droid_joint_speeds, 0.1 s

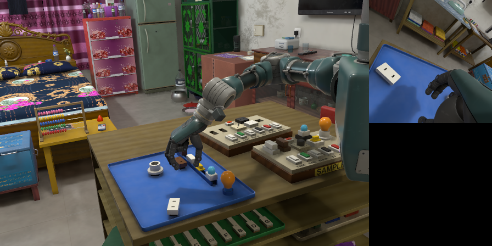R joints 83 55 -90 125 54 -64 54, 492 -89 93, 0 -1 -100, 92 39 0, 41, tips 15 19 124, 24 74 125, 6 75 126, -10 40 66, -21 39 60. Torso joints 599. Base. Camera 190 749 528, 32 -89 -33, -95 -32 -6

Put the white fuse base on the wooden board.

[-0.12, -0.76, 0.01, -0.18, -0.33, -0.52, 0.68, 0.58, 0.000, 0.000, 0.000, 0.000, 0.000, 0.000, 0.000, 0.000, 0.000, 0.000, 0.000, 0.000, 0.000, 0.000, 0.000, 0.000, 0.000, 0.000, 0.00]
